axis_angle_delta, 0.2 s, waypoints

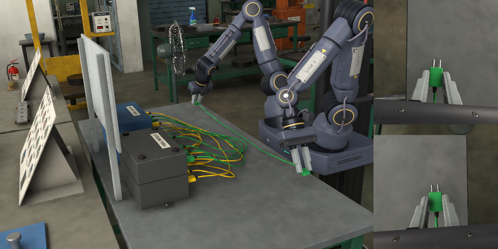R 341 -469 899, 6 -49 -87, -99 -11 0, 21. L 336 365 901, 5 50 -86, 99 -12 -1, 21. Camera 1033 1238 1456, -33 -88 -35, -93 37 -6

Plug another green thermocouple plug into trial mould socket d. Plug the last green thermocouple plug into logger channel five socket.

right position: 3.4 0.8 2.4; rotation: -0.06 0.01 1.00 8.6; gripper: 0.0
left position: 3.0 -0.9 2.8; rotation: 0.00 0.00 -1.00 9.4; gripper: 0.0
